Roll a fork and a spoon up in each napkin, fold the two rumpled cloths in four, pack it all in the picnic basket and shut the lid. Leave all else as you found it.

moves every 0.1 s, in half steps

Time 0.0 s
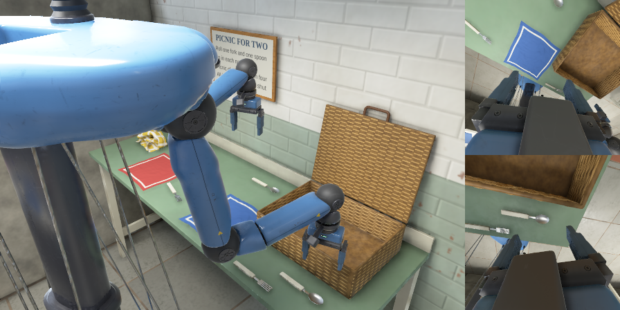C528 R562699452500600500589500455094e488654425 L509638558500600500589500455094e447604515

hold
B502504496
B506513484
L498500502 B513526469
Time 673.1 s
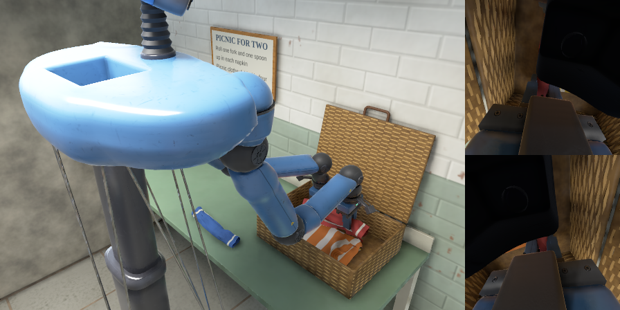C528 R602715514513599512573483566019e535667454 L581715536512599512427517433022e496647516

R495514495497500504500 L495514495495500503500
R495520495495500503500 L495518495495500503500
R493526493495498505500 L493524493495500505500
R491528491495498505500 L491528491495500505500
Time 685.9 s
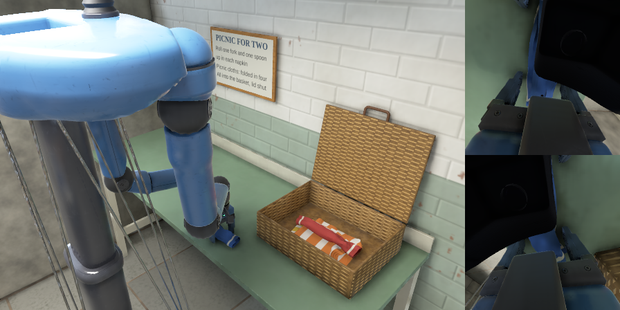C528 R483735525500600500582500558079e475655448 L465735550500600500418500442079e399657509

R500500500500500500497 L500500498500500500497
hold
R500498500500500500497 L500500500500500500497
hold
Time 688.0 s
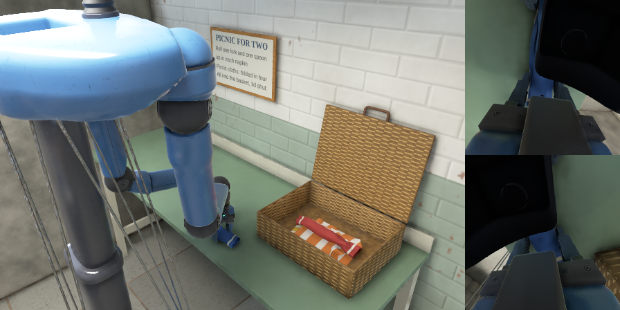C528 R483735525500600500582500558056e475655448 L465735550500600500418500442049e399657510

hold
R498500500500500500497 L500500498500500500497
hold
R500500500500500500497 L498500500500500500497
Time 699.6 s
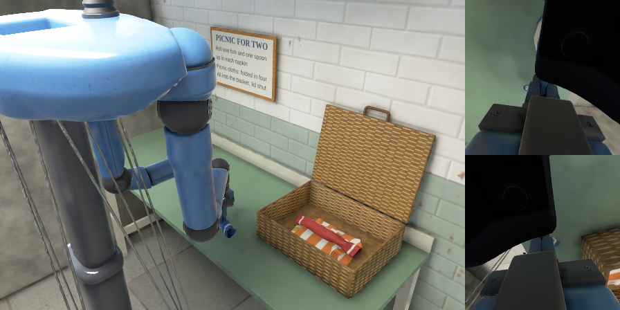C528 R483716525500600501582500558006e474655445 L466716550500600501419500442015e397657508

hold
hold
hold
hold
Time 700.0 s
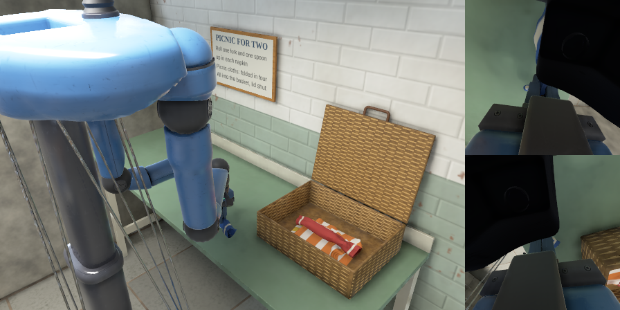C528 R483716525500600501582499558006e474655445 L466716550500600501419500442015e397657508

hold
hold
hold
hold
hold
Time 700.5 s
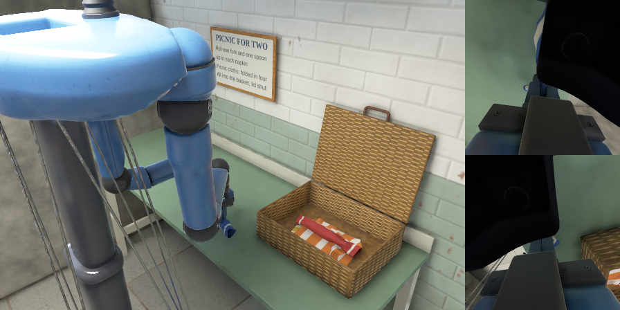C528 R483716525500600501582499558006e474655445 L466716550500600501419500442015e397657508

hold
hold
hold
hold
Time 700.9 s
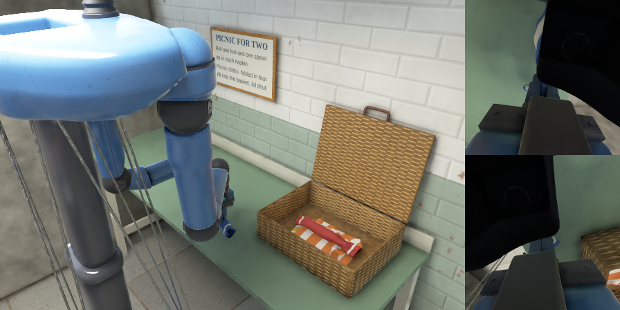C528 R483716525500600501582499558006e474655445 L466716550500600501419500442015e397657508

hold
hold
hold
hold
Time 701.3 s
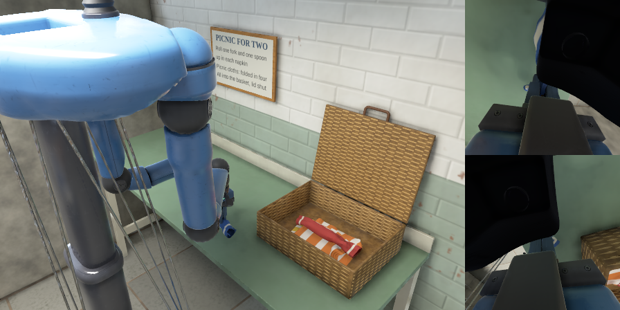C528 R483716525500600501582499558006e474655445 L466716550500600501419500442015e397657508

hold
hold
hold
hold
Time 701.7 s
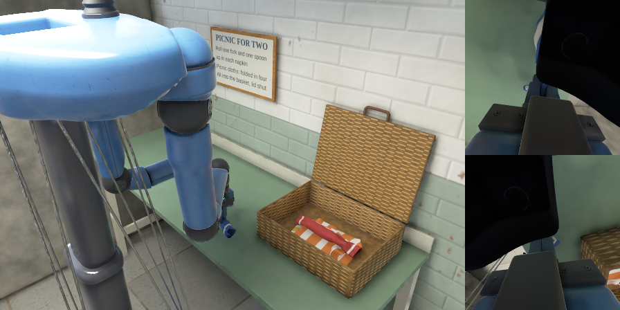C528 R483716525500600501582499558006e474655445 L466716550500600501419500442015e397657508

hold
hold
hold
hold
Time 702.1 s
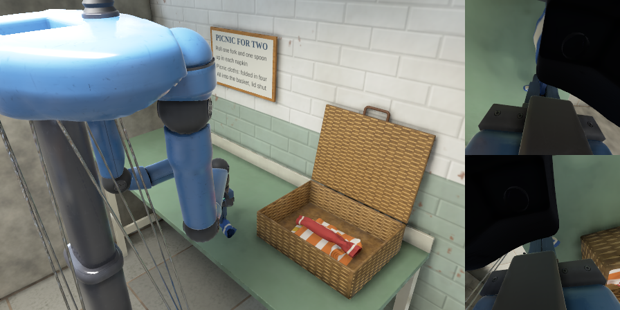C528 R483716525500600501582499558006e474655445 L466716550500600501419500442015e397657508

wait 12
R502494500 L502494500
R502486500 L502486500
R504476501500496498500 L504476501500498498500
R506466501 L506468501
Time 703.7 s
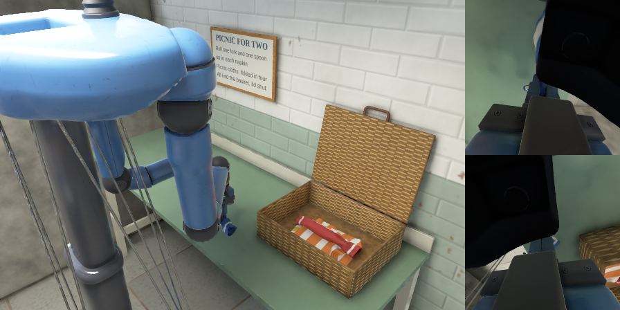C528 R484713526501600501581499558006e474655445 L466714550500600501419501441015e397657508

R508456501500496498500 L506460501500498498500
R510450501503496496500 L508452501503498496500
R510448501503496496500 L510452501503498496500
R514450502503496496500 L512454500503498496500
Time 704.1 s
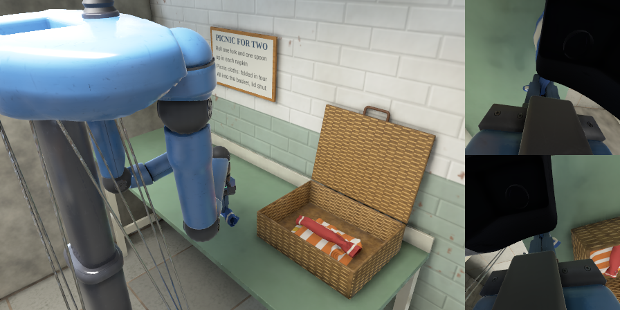C528 R486703526503600502580496560006e475655446 L468704550503600502420504440015e398657509

R520454503503496496500 L518456501503498496500
R528456502503494496500 L524460502503498496500
R536462503503494494500 L532464501503496496500
R542466504503494494500 L538466502505496495500
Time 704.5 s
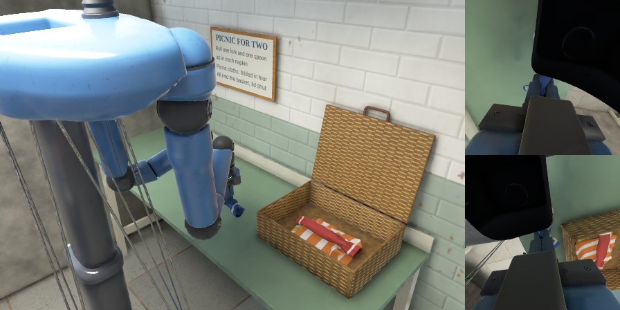C528 R492693527506600505578492562006e476655447 L473695550506600505422508438015e402656511

R544468502505494495500 L540470500505496495500
R544472502505494495508 L542472500503496494500
R546478503503496494500 L544476500503498496500
R548482503503496496500 L546482501502498498500
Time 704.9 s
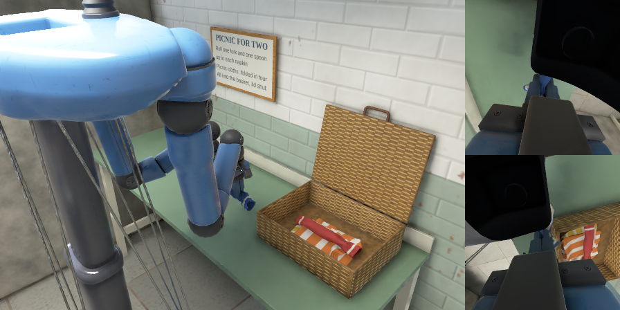C528 R502687527509599508576488564006e478655449 L483689550510599508424513436015e408656514

R550490503 L548490501
R552496504500496498500 L550494501500498498500
R554498504 L552498502
R554498504500498498500 L552500502500498500500
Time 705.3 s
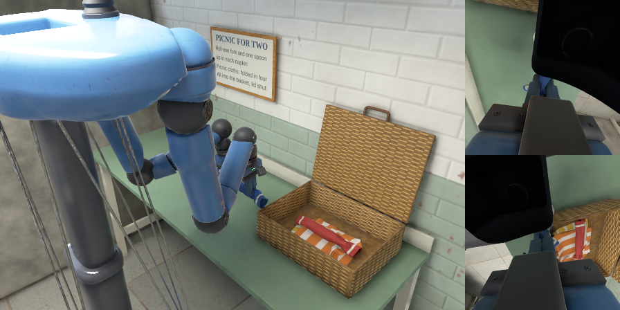C528 R512685528510599509574487565007e481654452 L492687551511599509425514435015e418654517

R552500504500496498500 L550498501
R550500503 L548498501500498500500
R546498503500498500500 L544498502
R538500502 L538498502
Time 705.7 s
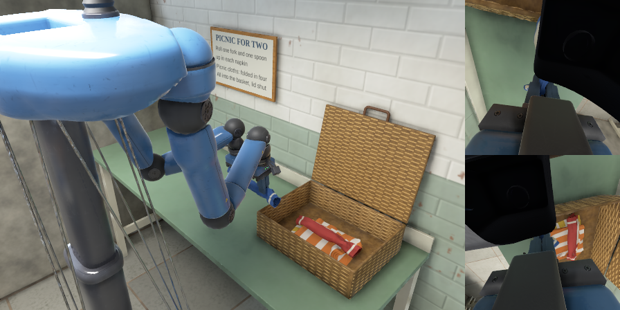C528 R525685529510599509573487567007e485652456 L505687551510599509427513433015e427651520

R526500502 L526498500
R516498500500498498500 L514498500
L506498501
R500500500 L500500500500500500500
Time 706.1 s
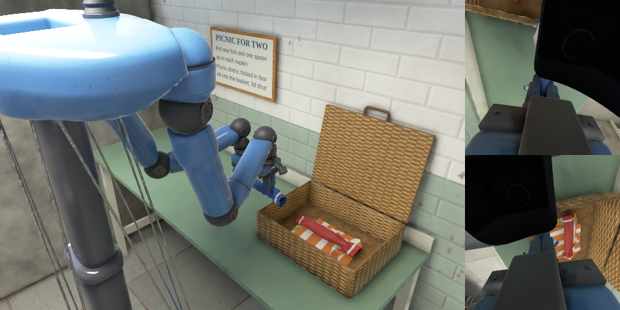C528 R529685529510599509573486567007e487652457 L509687552510599509427513433015e430650520

R500500500
hold
hold
hold
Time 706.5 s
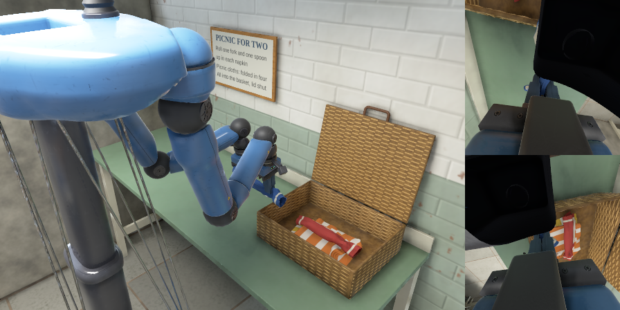C528 R529686529510599509573486567007e487652457 L509687552510599509427513433015e430650520

R500498500500500500500
B500499500
B500497500
R500500498 L500498498 B501496500
B501495500
